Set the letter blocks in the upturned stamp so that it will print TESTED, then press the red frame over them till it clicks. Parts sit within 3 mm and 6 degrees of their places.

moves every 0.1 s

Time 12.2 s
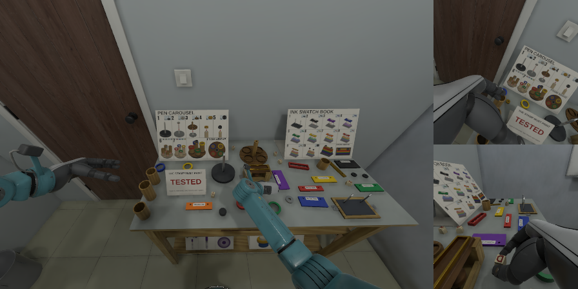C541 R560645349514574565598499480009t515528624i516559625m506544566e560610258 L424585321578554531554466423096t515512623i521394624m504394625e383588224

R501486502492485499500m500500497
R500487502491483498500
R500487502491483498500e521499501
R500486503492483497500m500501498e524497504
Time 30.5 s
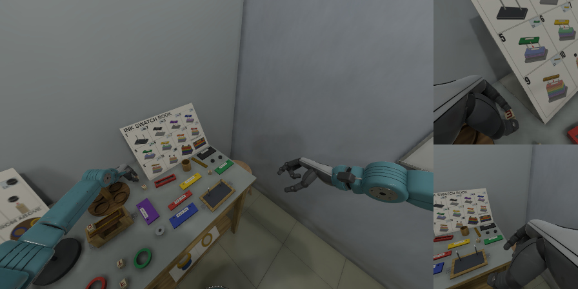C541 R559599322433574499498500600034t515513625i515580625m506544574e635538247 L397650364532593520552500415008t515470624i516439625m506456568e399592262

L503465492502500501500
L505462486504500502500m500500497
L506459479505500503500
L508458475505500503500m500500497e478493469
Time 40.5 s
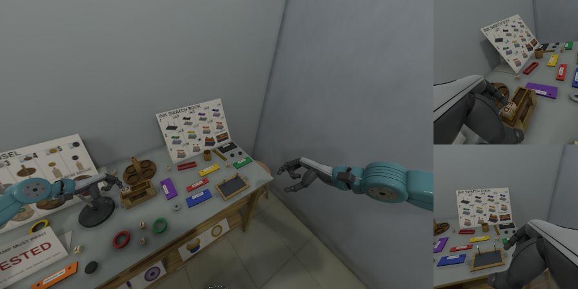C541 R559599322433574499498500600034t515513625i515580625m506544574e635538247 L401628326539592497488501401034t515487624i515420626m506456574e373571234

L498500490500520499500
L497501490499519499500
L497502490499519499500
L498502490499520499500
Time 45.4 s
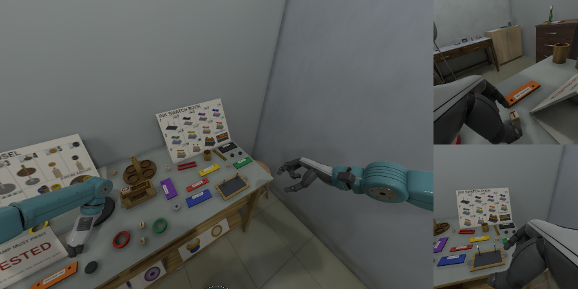C541 R559599322433574499498500600034t515513625i515580625m506544574e636538247 L376653289452586484469501595024t515481625i516427626m506456574e385573266

L496512496t500496500i500506500
L498508498501500500500t500495500i500506500
Lt500495500i500506500
Lt500495500i500506500
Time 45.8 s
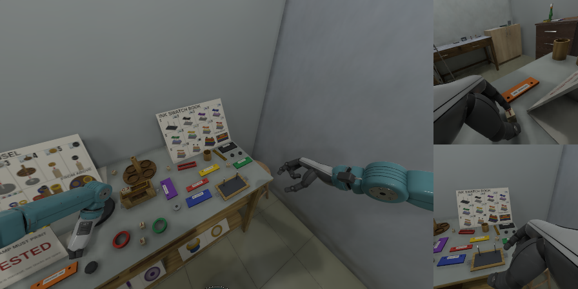C541 R559599322433574499498500600034t515513625i515580625m506544574e635538247 L375656288452587485469500595015t515476625i516434626m506456574e386574266

Lt500495500i500506500
Lt499495500i500506500
Lt500499500i500503500
Lt500495499i501506498m500500499
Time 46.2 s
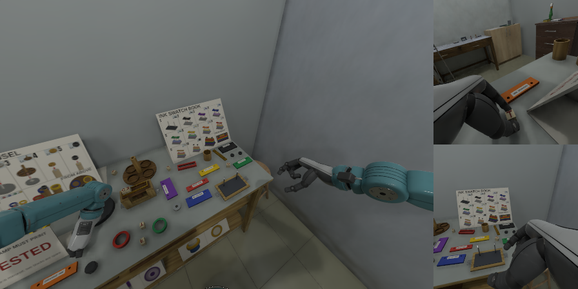C541 R559599322433574499498500600034t515513625i515580625m506544574e635538247 L375656288452587485469500595010t515473625i515439626m506456574e386574266

Lt501490497i502511496m500500497
Lt501485496i502513495
Lm500500497
Lt501485496i502514496m500500497
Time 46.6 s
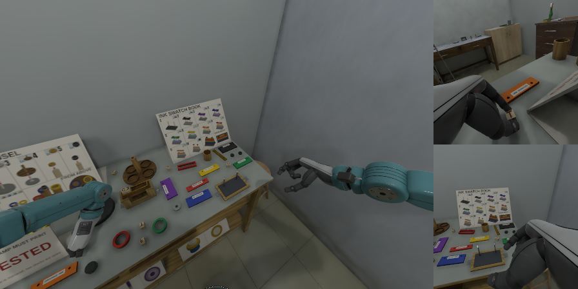C541 R559599322433574499498500600034t515513625i515580625m506544574e635538247 L375656288452587485469500595009t515472625i516440625m507456571e386574266

L500496500m500500497
L500488500m500500497
L501480500500499499500
L501475500500497498500m500500497
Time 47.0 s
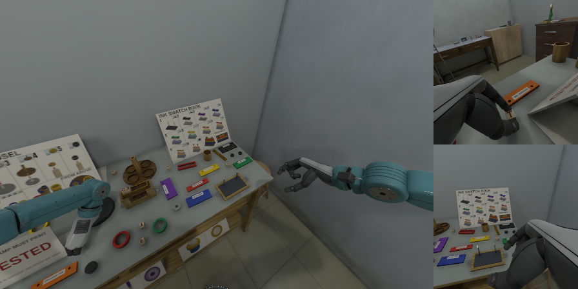C541 R559599322433574499498500600034t515513625i515580625m506544574e635538247 L375652288453587485469500595009t515472624i516440626m507456568e383572265

L502476501501493496500
L503482502501488493500
L504487503502484491500m500500497
L504490503503483491500
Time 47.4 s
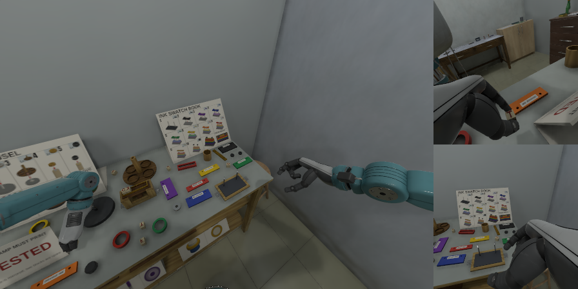C541 R559599322433574499498500600034t515513625i515580625m506544574e635538247 L377644288461590481457501590009t515472624i516440626m507456565e380568262

L505491503504483491500
L507491503505483491500
L507492502505483491500
L507493502505483492500
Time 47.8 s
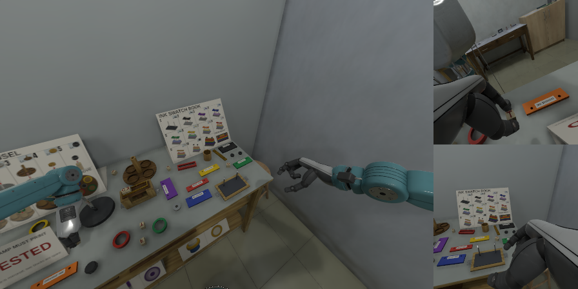C541 R559599322433574499498500600034t515513625i515580625m506544574e635538247 L380640290481596479434503575009t515472624i516440626m507456563e377565259

L508494503506483493500
L509494503506483493500e491490487
L509494503506483493500
L509494504507482494500
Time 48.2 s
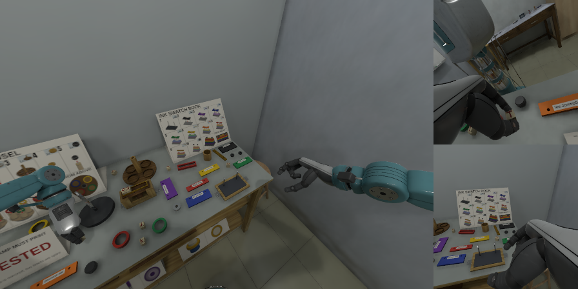C541 R559599322433574499498500600034t515513625i515580625m506544574e636538247 L384637291495599485418505557009t515472624i516440626m507456563e374562254

L509495504507482494500
L508495505507482495500
L508495506506482495500
L509495507506482496500
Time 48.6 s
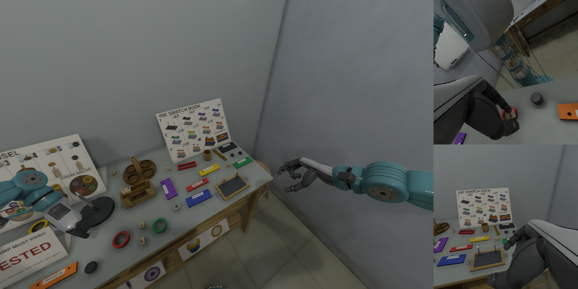C541 R559599322433574499498500600034t515513625i515580625m506544574e636538247 L388635294505600494406507534009t515472624i516440626m507456563e370558247

L508495507506482497500
L508495507506481497500
L508496508506481497500
L507497509506481498500
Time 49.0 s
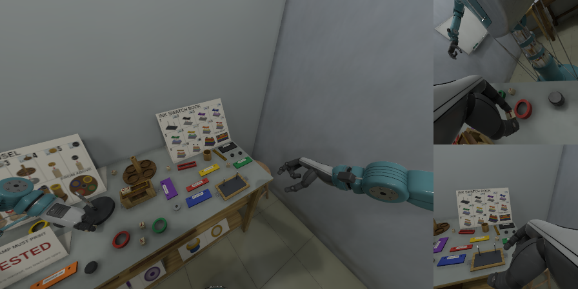C541 R559599322433574499498500600034t515513625i515580625m506544574e636538247 L392633298509599505401509508009t515472624i516440626m507456563e368553240

L506496510505481498500
L506496511504481498500
L507497512504481499500
L507497511503481499500
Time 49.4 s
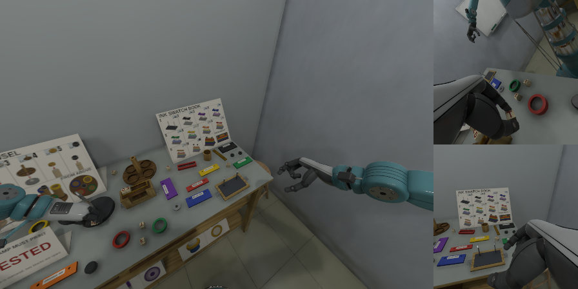C541 R559599322433574499498500600034t515513625i515580625m506544574e636538247 L395632302508599514402511481009t515472624i516440626m507456563e367549236

L506497512502481499500
L506497512502481499500
L506497512501481498500
L506497513500480498500
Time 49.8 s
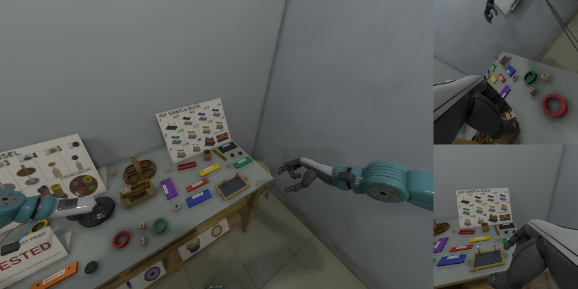C541 R559599322433574499498500600034t515513625i515580625m506544574e636538247 L397630308506598518412513455009t515472624i516440626m507456563e366546233

L506497513500480498500
L506497513500481497500
L505497513499481497500
L505498513498481497500
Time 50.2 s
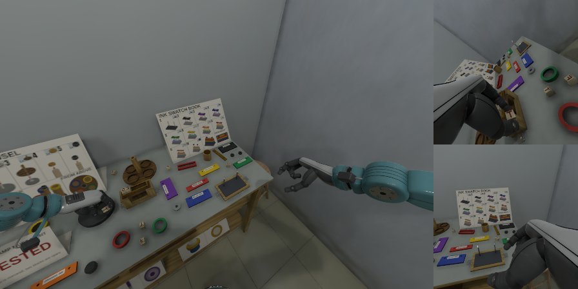C541 R559599322433574499498500600034t515513625i515580625m506544574e636538247 L399629313504598518429515431009t515472624i516440626m507456563e366545233

L505498513498482496500
L505497513499483495500
L504497513499483495500
L504497512498483494500t502486496i502514495m500499499
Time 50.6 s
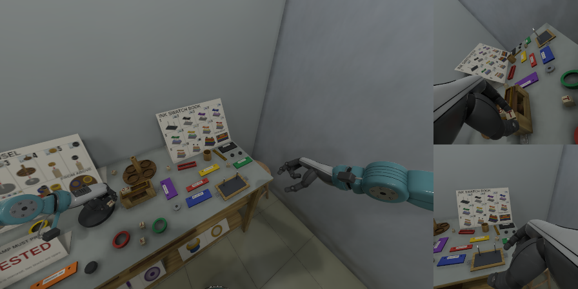C541 R559599322433574499498500600034t515513625i515580625m506544574e636538247 L402628319506598517449517416009t515472624i515440626m507456563e366547234

L503498512498483493500
L503498512499482493500
L504498513499482492500
L503497514500482491500
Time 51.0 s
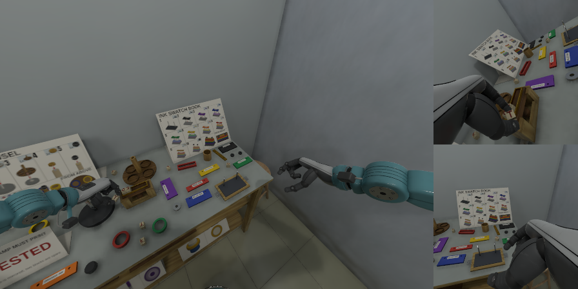C541 R559599322433574499498500600034t515513625i515580625m506544574e636538247 L404627324512598517474519406009t516472624i516441626m507455562e367549236

L503497514500482491500
L503497513501482490500
L503497513501482490500
L504498512502483490500
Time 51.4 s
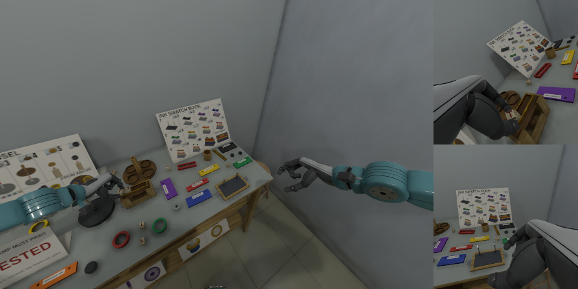C541 R559599322433574499498500600034t515513625i515580625m506544574e636538247 L405626329520596521498522402009t516472624i516441626m507455562e368554237

L504498512503483490500
L504499512504483490500
L504499512504483489500
L504500512505484490500
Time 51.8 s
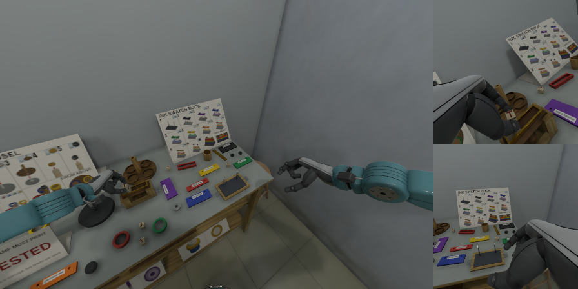C541 R559599322433574499498500600034t515513625i515580625m506544574e636538247 L407625335528590532528524407009t516472624i516441626m507455562e369561237

L504501511506484491500
L503505509505487492500
L502509506504490494500
L501508503502494497500
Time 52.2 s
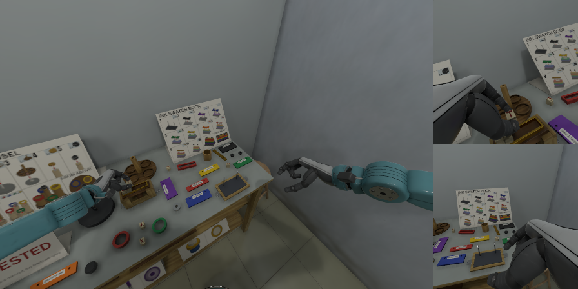C541 R559599322433574499498500600034t515513625i515580625m506544574e635538247 L409626339531585543547525415009t516472624i516441626m507455562e373571236

hold
hold
hold
L500501500501500500500
L499503501502499501500
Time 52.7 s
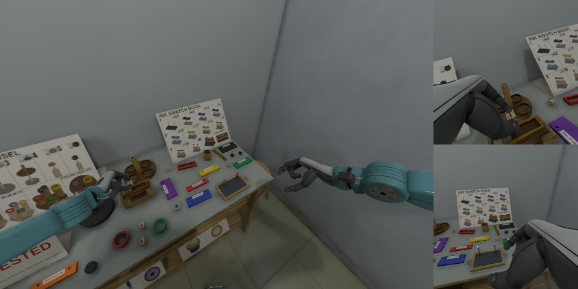C541 R559599322433574499498500600034t515513625i515580625m506544574e636538247 L409628339531584545550526417009t516472624i516441626m507455562e374573236

L499505501503499501500
L499505501502499501500
L500506501
L500506501
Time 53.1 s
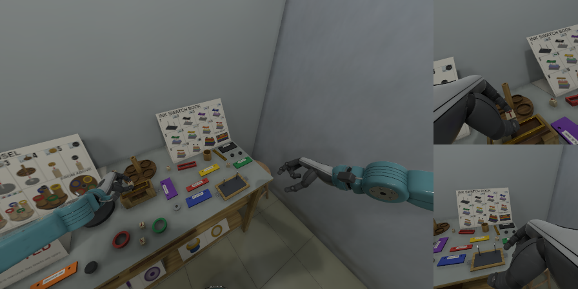C541 R559599322433574499498500600034t515513625i515580625m506544574e636538247 L408630340530583548551529419009t516472624i516441626m507455562e375576235

L500506500
L500506499
L500506500
L500506500
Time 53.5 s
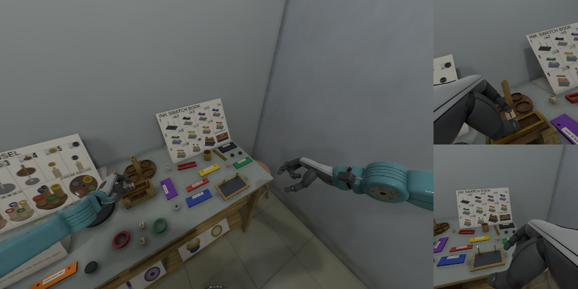C541 R559599322433574499498500600034t515513625i515580625m506544574e636538247 L408633340529583548551529419009t516472624i516441626m507455562e377578235

L500505500
L500505500
L500505500499500499500
L500503499497500498500
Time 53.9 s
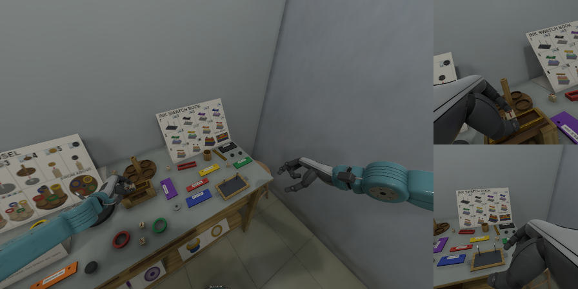C541 R559599322433574499498500600034t515513625i515580625m506544574e636538247 L408635340530583548551529419009t516472624i516441626m507455562e377579235

L500501499495500497500
L499500500493500496500
L498501501490500494500
L497501502488500493500
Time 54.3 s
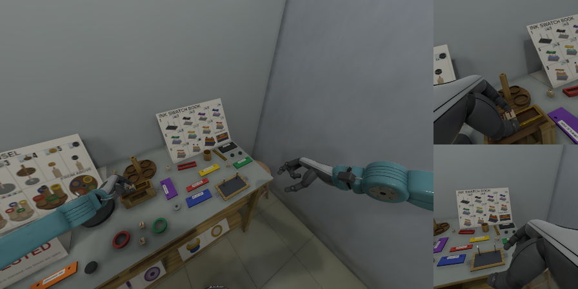C541 R559599322433574499498500600034t515513625i515580625m506544574e636538247 L408635340535585539552517417009t516472624i515440626m507455562e375575238

L497502502489500494500
L497503502492500496500
L498503501496500497500
L499501501
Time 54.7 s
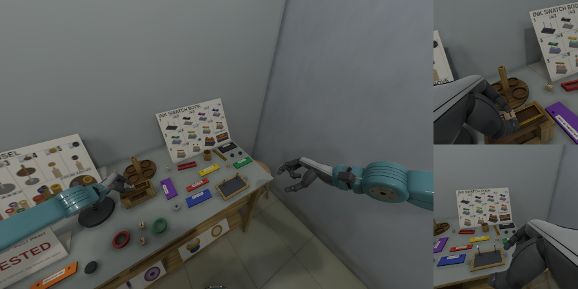C541 R559599322433574499498500600034t515513625i515580625m506544574e636538247 L407637340541587529553503415009t516472624i515440626m507455562e374572242

hold
hold
L500500500
Lt501490497i502511496
L500501500t500497499i500504499
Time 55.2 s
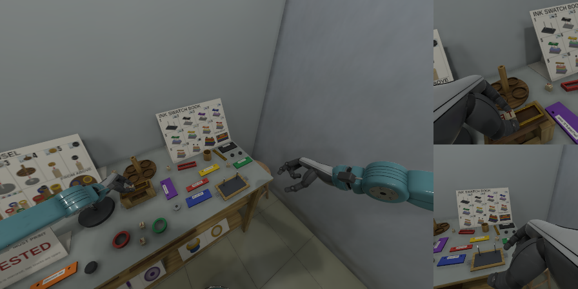C541 R559599322433574499498500600034t515513625i515580625m506544574e636538247 L407637340541586529553503415009t516472624i516440626m507455562e374572242

Lt500501500i500499500
L500501500i500498500
Lt500501500i500498500
Lt500502500i499498500
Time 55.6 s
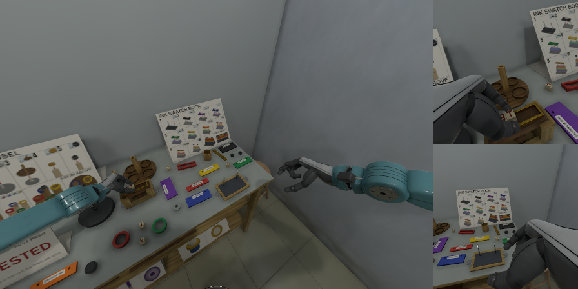C541 R559599322433574499498500600034t515513625i515580625m506544574e635538247 L407637340541586529553503415012t515474624i515438626m507455562e374572242

L500499500t500505500i499493500m500500502
L500499500t500510500i500488499m500503504
Lt500514500i500484499m500500505
Lt500510500m500501507
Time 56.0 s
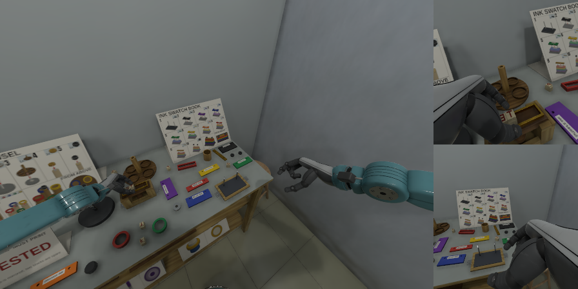C541 R559599322433574499498500600034t515513625i515580625m506544574e636538247 L407637340541586529553503415023t515481624i515429625m507457565e374572242

Lt500504500i500493500m499500506
Lm499500506
R500499500500497500500 L500499500
R500496500500493500500 L500498500
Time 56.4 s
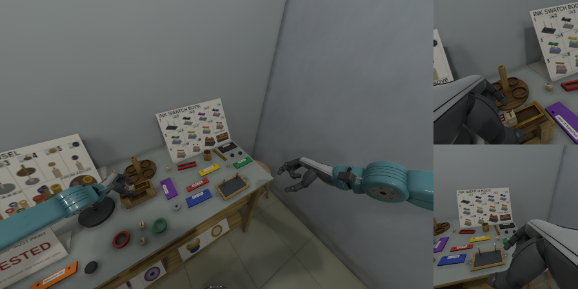C541 R559599322433574498497500600034t515513625i515580625m506544574e635538247 L407637340541586529553503415034t515487624i515420625m506456573e374572242

R500493502500490501500 L500496500
R500493502500491501500 L500491500
R500496501500495501500 L500483500
L504475497500503499500
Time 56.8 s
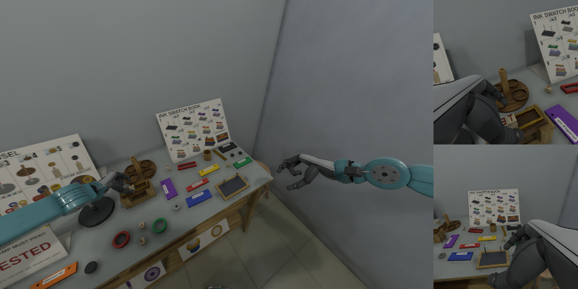C541 R559597322433574490486500599034t515513625i515580625m506544574e635536248 L407634340541586529553503415034t515487624i515420625m506456574e373569242

L512469492501507498500
L521467487501512496500
L529467483502515494500
L534469480502517494500
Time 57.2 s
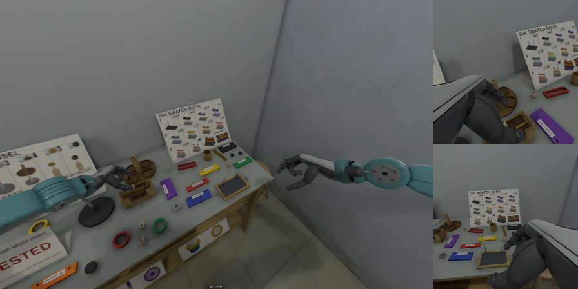C541 R559597322433573490486500599034t515513625i515580625m506544574e635536248 L416619335549584524540502408034t515487624i515420625m506456574e369559239

L537471478501517493500
L537471478500517493500
L537471479500518493500
L534473480500517493500
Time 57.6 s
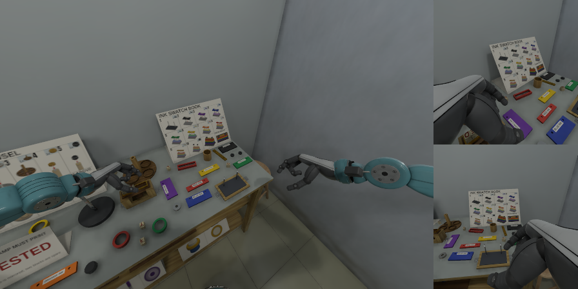C541 R559597322433573490486500599034t515513625i515580625m506544574e635536248 L429608327560579513520501402034t515487624i515420625m506456574e367552237

L529477483500514494500
L522483488500510496500
L511492494
hold
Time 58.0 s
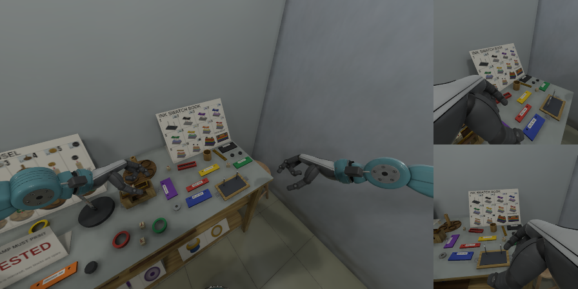C541 R559597322433573490486500599034t515513625i515580625m506544574e635536248 L441599320566575502502500400034t515487624i515420625m506456574e367550237

hold
hold
B501498504
B502493512
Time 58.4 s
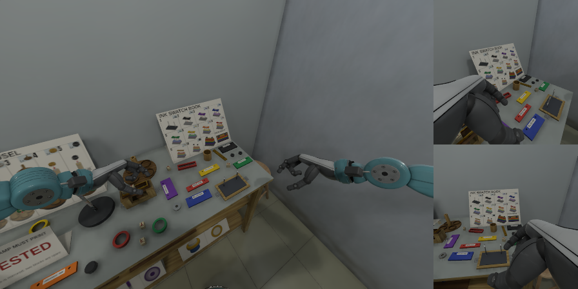C541 R559597322433574490486500599034t515513625i515580625m506544574e635536249 L441599320567575502502500400034t515487624i515420625m506456574e367550237

B502487522
B503481531
B505476539
B507471547
